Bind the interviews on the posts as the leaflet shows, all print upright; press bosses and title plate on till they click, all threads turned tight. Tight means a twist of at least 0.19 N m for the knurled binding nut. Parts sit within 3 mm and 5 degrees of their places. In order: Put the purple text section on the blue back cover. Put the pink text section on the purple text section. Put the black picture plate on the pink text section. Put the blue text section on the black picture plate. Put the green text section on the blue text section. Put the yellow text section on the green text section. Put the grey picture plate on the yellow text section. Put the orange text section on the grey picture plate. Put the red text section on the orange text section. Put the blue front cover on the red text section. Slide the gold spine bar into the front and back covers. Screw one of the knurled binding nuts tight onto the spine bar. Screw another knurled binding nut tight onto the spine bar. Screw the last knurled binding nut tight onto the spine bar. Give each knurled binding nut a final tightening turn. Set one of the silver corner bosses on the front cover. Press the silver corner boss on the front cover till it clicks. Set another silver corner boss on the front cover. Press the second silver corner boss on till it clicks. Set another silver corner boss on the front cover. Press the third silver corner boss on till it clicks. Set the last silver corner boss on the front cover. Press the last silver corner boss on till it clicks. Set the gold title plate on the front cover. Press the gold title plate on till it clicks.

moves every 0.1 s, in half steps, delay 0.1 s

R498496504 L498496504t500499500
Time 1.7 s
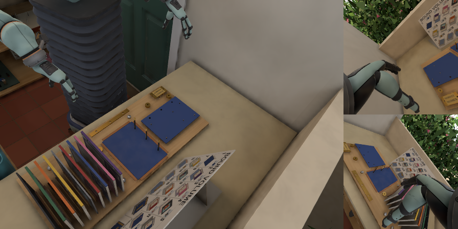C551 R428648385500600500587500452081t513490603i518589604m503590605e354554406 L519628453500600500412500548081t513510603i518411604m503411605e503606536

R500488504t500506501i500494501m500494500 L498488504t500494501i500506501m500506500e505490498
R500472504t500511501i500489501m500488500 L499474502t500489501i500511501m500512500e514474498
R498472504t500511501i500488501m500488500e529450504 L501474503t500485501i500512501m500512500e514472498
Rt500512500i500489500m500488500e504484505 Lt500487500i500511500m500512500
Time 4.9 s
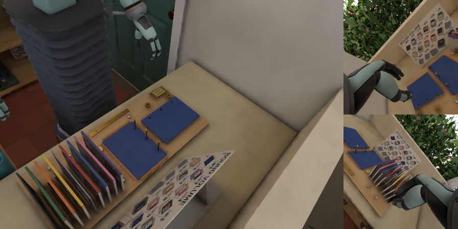C551 R394644357500600501580500441009t513529605i518550606m503550606e330544387 L493623412500600501419500559039t512486604i518435605m504435606e491602496

hold
hold
R500496500498500499500
R500492483494500500500
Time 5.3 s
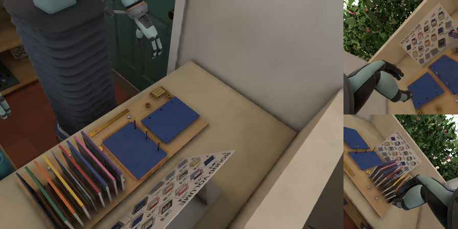C551 R395643358500600500580500441009t513529605i518550606m503550606e331544387 L494623413500600500419500559039t512486604i518435605m504435606e491602497

R505482459485502501500e492514499
R512472438478502502500e482526498
R516462427473502505500
R519454420471502509500
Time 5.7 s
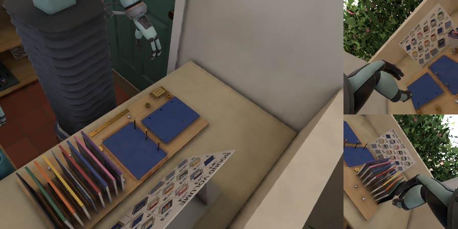C551 R397639346499599488580494440009t513529605i518550606m503550606e329547387 L494623412500600501419500559039t512486604i518435605m504435606e491602496

R524452419474500512500e490556486
R529454428481496516500
R540456444492486523500
R555458467502472522500
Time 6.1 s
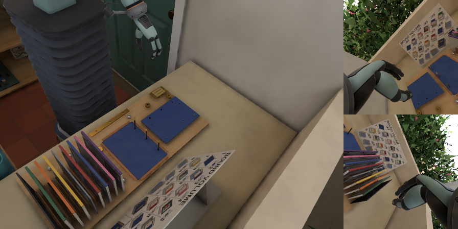C551 R402629329489595472582493443009t513529605i518550606m503550606e327557384 L494623413500600500419500559039t512486604i518435605m504435606e491602497

R577456494510456519500
R596448518512438513500
R611436541512422507500
R615424558509412499500e581532470
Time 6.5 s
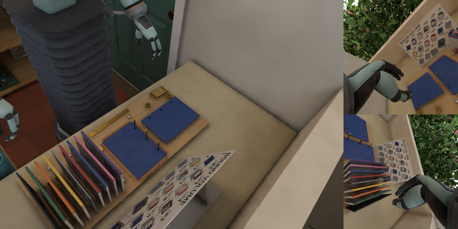C551 R421620328487596475597508479009t513529605i518550606m503550606e337570377 L494623413500600500419500559039t512486604i518435605m504435606e491602497

R612414567503408491500e584516476 L499496504
R602410570498410482500e580500480
R584416567495418479500e571494486
R566424558495432479500e563496491
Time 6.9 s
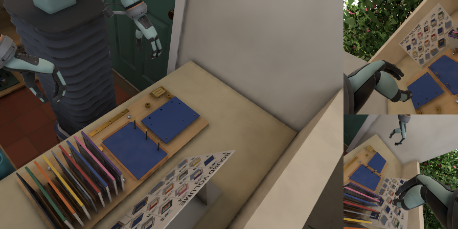C551 R446601342513596475589501546009t513529605i518550606m503550606e355573372 L494623413500600500419500559039t512486604i518435605m504435606e491602496

R547440545494450481500e549498495
R528460529496470488500e530496498
R511482517498488495500e515500499
R502492507499498497500e504500500
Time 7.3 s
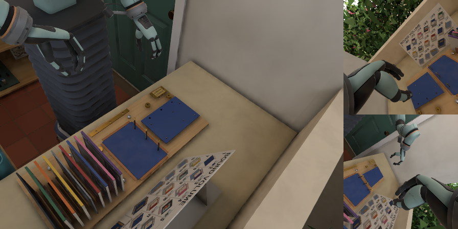C551 R456590351531593479568494573009t513529605i518550606m503550606e365572370 L494623413500600500419500559039t512486604i518435605m504435606e491602496

Re500502500
hold
hold
R499500504 L500500504
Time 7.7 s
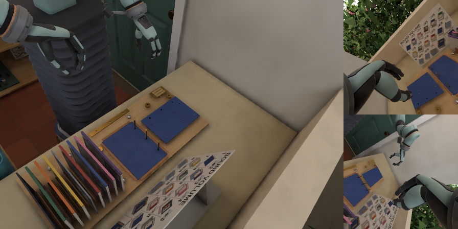C551 R456590351532592479568494573009t513529605i518550606m503550606e365572370 L494623413500600500419500559039t512486604i518435605m504435606e491603496

R499508504e504516500 L500508504e510492502
R499516504e507530498 L499516504e516496502
R499524504e507538498 L499524504e509516499
R499534502e507546498 L499532502e503534497
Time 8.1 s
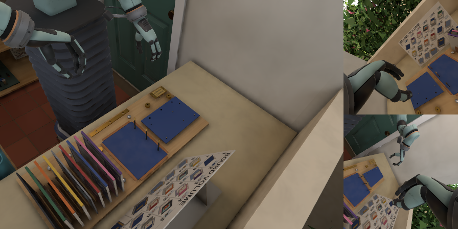C551 R455594351531592479568494573009t513529605i518550606m503550606e365575370 L494627413500600500419500559039t512486604i518435605m504435606e493602497

R501540503e507550498 L501540503e501542496
R500548504e505554498 L500548504e501548498
R500542504e505548498 L499544504e501546498
R499536504e505544498 L499538504e501542496
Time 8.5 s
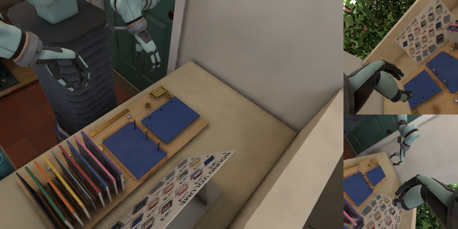C551 R456604351531593479568494573009t513529605i518550606m503550606e366586370 L494637413500600500419500559039t512486604i518435605m504435606e494611497

R499532504e505540498 L499530504e504538495
R499532504500500500500e505540498 L499532504e504540495
R499536504e506544496 L501538503e504544495
R499540502e506546496 L501540503e504546495
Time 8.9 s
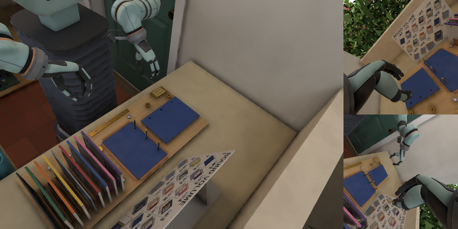C551 R456613351531593479568493573009t513529605i518550606m503550606e366595369 L494646413500600500419500559039t512486604i518435605m504435606e494621497

R501536503e506544496 L499536504e505544493
R500536504e504544495 L499536504e505544493
R499536504e504544495 L499536504e505544493
R499538504e504544495 L499538504e505544493
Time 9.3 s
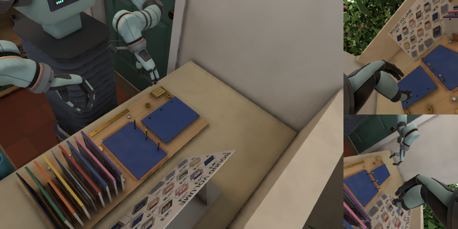C551 R456623351531593479568493573009t513529605i518550606m503550606e366605368 L494656413500600500419500559039t512486604i518435605m504435606e496631496

R499536504e504542495 L499536502e505544493
R499534502e505540493 L499534502e505544491
R499536502502500501500e505542493 L499536504502500501500e507546492
R500540504e505546493 L500540504e507550492
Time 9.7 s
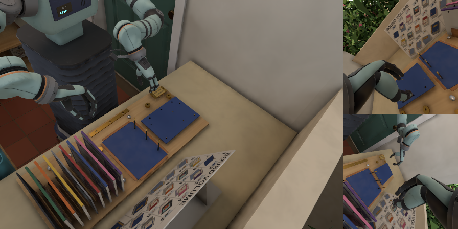C551 R456631350531593479568493573009t513529605i518550606m503550606e365615367 L494664413500600501419500559039t512486604i518435605m504435606e497642495

R500542504e503548492 L501542503e507552494
R499540504e502546494 L499540502e507550494
R499536504e503542492 L499536504e507548492
R499534504e503542492 L499536504e509550493
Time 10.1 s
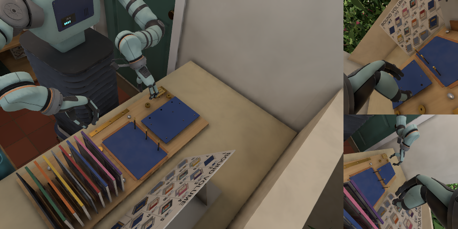C551 R456641351531593480568493573009t513529605i518550606m503550606e365625366 L494674413500600501419499559039t512486604i518435605m504435606e498653493

R499538504e503544492 L499538504e509552493
R499538502e503544492 L499538502e508552490
R499534502e503544492 L499536502e508550490
R499532504e503542492 L499532504e510550491
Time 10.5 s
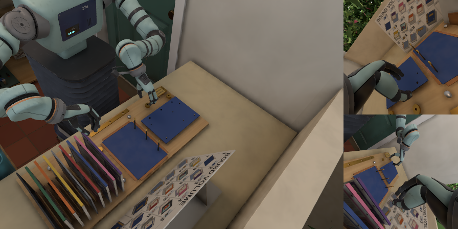C551 R456650350531593479568493573009t513529605i518550606m503550606e365634365 L494683413500600501419499559039t512486604i518435605m504435606e500664492

R498526506e503538492 L499526504498500499500e510548489
R498518506498500499500e503532492 L499518504e509540486
R499508504e504520495 L499508504e505524491
hold
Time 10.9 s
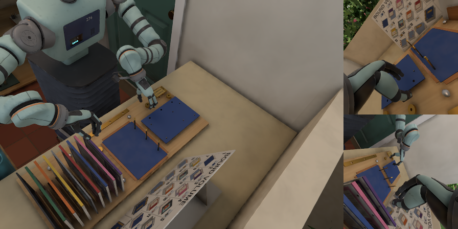C551 R456656351531593479568494573009t513529605i518550606m503550606e364642363 L494689413500600500419500559039t512486604i518435605m504435606e503675489

R498496506 L496496505
hold
hold
hold
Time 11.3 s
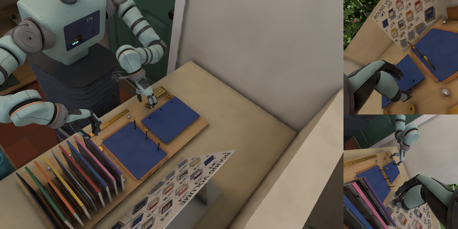C551 R455655351532592479568494573009t513529605i518550606m503550606e364642363 L493688413500600500419500559039t512486604i518435605m504435606e503676489

L501500503
L506496502500502500500
L520486503504504500500e503498499
L542474503508510501500e503496499
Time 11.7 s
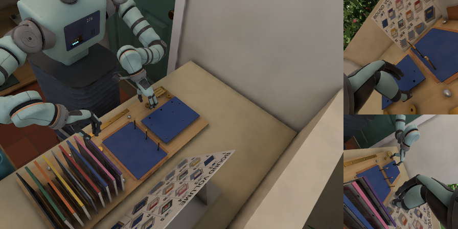C551 R456656351531593479568493573009t513529605i518550606m503550606e364642363 L495688413500600501420499560039t512486604i518435605m504435606e503675489

L563464504510516502500e504490500
L582456509513522500500e507486498
L596452518514528503500e509486499
L605452528512534507500e511486500
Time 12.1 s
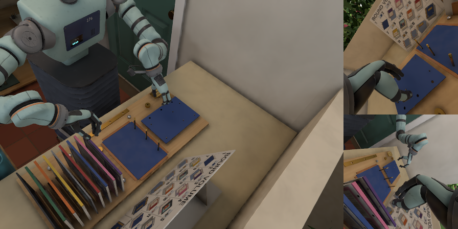C551 R456656351531593479568493573009t513529605i518550606m503550606e364642363 L510680414499599510429492570039t512486604i518435605m504435606e504673489

L610456537510540508500e512484502
L611464545506546507500e512484502
L607472552500550506500e511484504
L596484552493552506500e511486504
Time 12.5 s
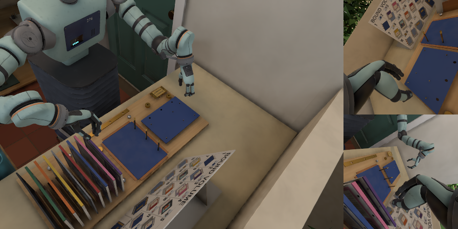C551 R456656351531593479568494573009t513529605i518550606m503550606e364642363 L535671423497598517457483589039t512486604i518435605m504435606e507670489

L582494550488550504500e509488503
L570502547485546501500e509490505
L554506539484540498500e509492505
L538506529484532498500e508494503
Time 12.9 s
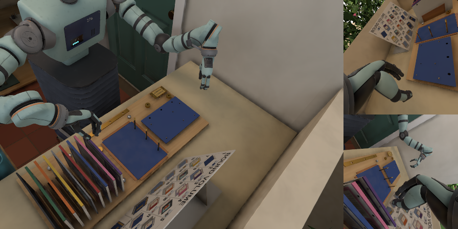C551 R456656351531593479568494573009t513529605i518550606m503550606e364642363 L552671432498600508493492599039t512486604i518435605m504435606e509667490

L527506520488522498500e504494501
L514502514492514497500e502494501
hold
hold
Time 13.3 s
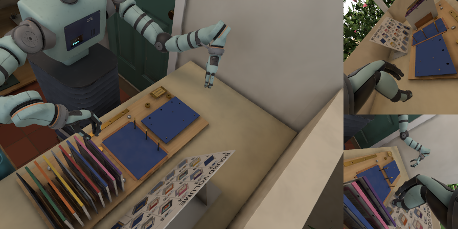C551 R456656351531593479568494573009t513529605i518550606m503550606e364642363 L557672435500600500508500600039t512486604i518435605m504435606e510666491

hold
hold
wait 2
L497498503
hold
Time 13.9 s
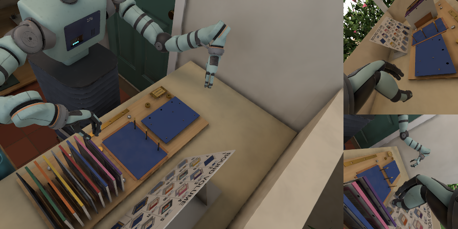C551 R456656351531593479568494573009t513529605i518550606m503550606e364642363 L557672435500600500508500600039t512486604i518435605m504435606e510667491

hold
E501499
E516484
E541459
E564435
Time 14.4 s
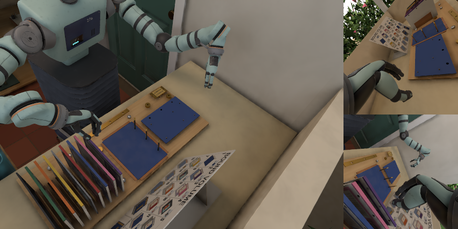C551 R456656351531593479568494573009t513529605i518550606m503550606e364642363 L557672435500600500508500600039t512486604i518435605m504435606e510667491

E571427
E556442
hold
hold
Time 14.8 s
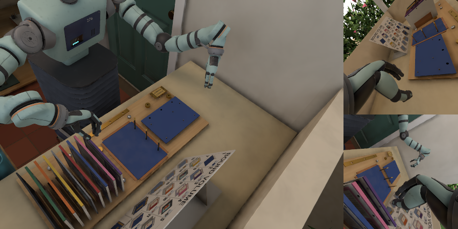C551 R456656351531593479568494573009t513529605i518550606m503550606e364642363 L557672435500600500508500600039t512486604i518435605m504435606e510667491

hold
hold
hold
hold
R497500503
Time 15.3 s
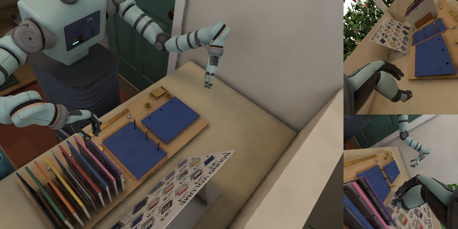C551 R456656351531593479568494573009t513529605i518550606m503550606e364642363 L557672435500600500508500600039t512486604i518435605m504435606e510667491

R497508503
R497520503
R496538505
R496548505
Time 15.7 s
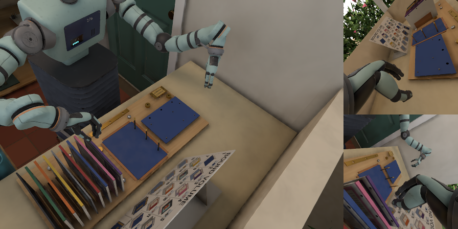C551 R455660351531593479568494573009t513529605i518550606m503550606e363643363 L557672435500600500508500600039t512486604i518435605m504435606e510667491

R496542505
R499528504
R499512504
hold
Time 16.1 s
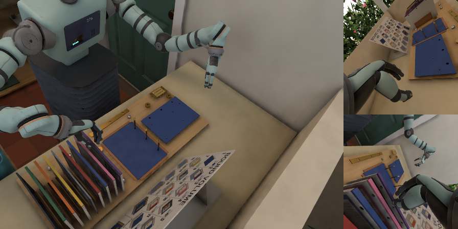C551 R455668351532592479568493573009t513529605i518550606m503550606e361648364 L557672435500600500508500600039t512486604i518435605m504435606e510667491

hold
hold
R500510503500498500500
R500522503
R500526503
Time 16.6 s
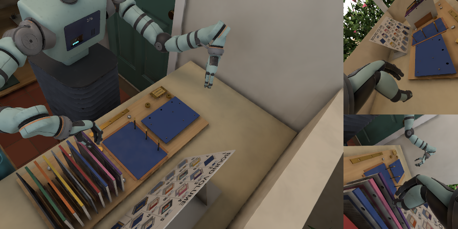C551 R455670351532593479568493573009t513529605i518550606m503550606e361649364 L557672435500600500508500600039t512486604i518435605m504435606e510667491

R500524503
R499514504
Rt500499500
hold
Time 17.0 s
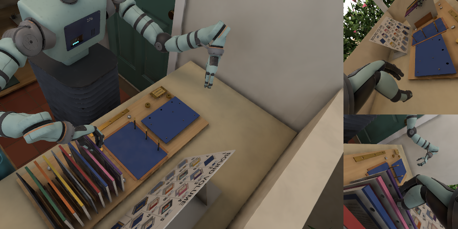C551 R455675352532593479568493573008t512530605i518550606m503550606e361652365 L557672435500600500508500600039t512486604i518435605m504435606e510667491

L497496503
Rt500502500i500497500m500496500
Rt500505500i500494500m500494500
hold
R499496502t501500500i500493500m500499499
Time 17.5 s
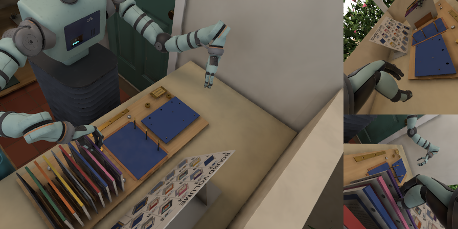C551 R455675352532593479568493573004t512531605i518548606m503547606e361652365 L557672435500600500508500600039t512486604i518435605m504435606e510667491

Rt502511496i499493497m500496497
Rt503523490i499487494m500492496
R500494503t504531484i498482490m501490495
R499474504
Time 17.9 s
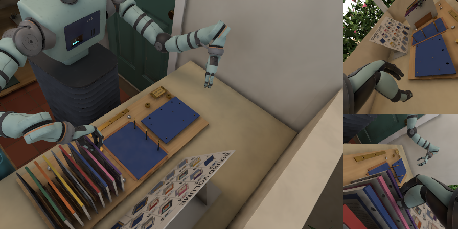C551 R455675351532593479568493573002t513532605i518546606m503546605e361652365 L557672435500600500508500600039t512486604i518435605m504435606e510667491

R501446506m501489495
R504416508496500502500
R507394514492500506500m500489494
R520392527482500519500
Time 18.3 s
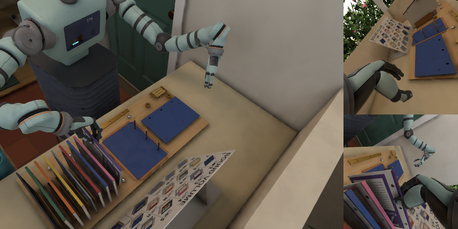C551 R456662352530593477568496574001t513532604i519546605m504546606e362646364 L557672435500600500508500600039t512486604i518435605m504435606e510667491

R532400537471500528500
R538410542466500532500
R541422544463500532500
R540452546463500532500
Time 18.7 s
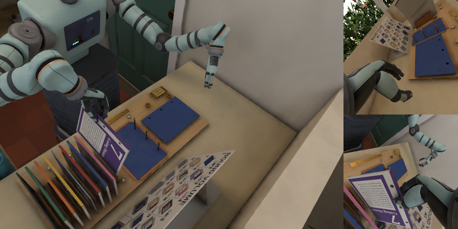C551 R462642359510590458565526571001t513532604i519545605m505547606e378631361 L557672435500600500508500600039t512486604i518435605m504435606e510667491

R538486545462500534500
R538520545462500534500
R538544545465500533500
R540558543465498533500
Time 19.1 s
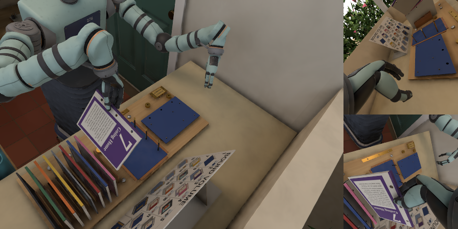C551 R470642367488574434554561558001t513532604i519545605m505546606e398621364 L557672435500600500508500600039t512486604i518435605m504435606e510667491

R540564543465498533500
R537566543465500533500
R537566543463500532500
R537568543465498533500
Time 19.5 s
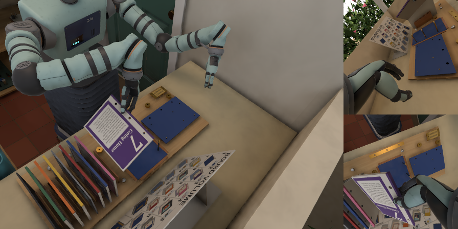C551 R479657375472548417534586538001t513532604i519545605m505546605e417620371 L557672435500600500508500600039t512486604i518435605m504435606e510667491

R535568542465498533500
R534568541465498533500e596520582
R532568540465498533500e591526593
R529568534469500529500e577546589
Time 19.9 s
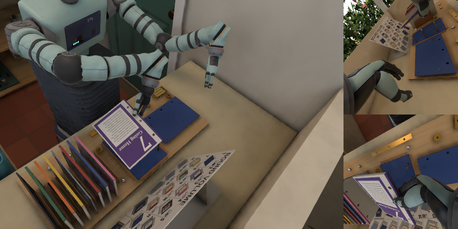C551 R487671384464514408509599512001t513532604i519545605m505546605e438622387 L557673435500600500508500600039t512486604i518435605m504435606e510667491

R523566529477500522500e559556580
R512556517489498514500e535548552
R499538507496498505500
R496520502
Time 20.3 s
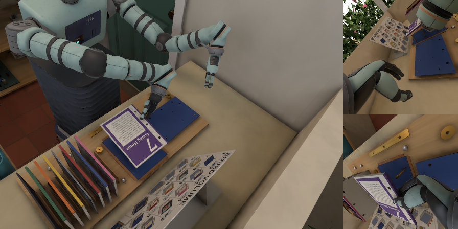C551 R492684389463494407494600496001t513532604i519545605m505546605e451630404 L558673436500600500508500600039t512486604i518435605m504435606e510667491

hold
hold
hold
hold
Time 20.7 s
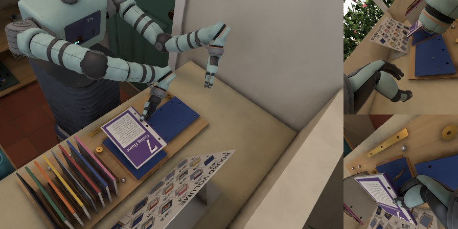C551 R491686389463494407494600496001t513532604i519545605m505546605e451633404 L557672436500600500508500600039t512486604i518435605m504435606e510667491

R496496499
R494498498
R494498498
hold
hold
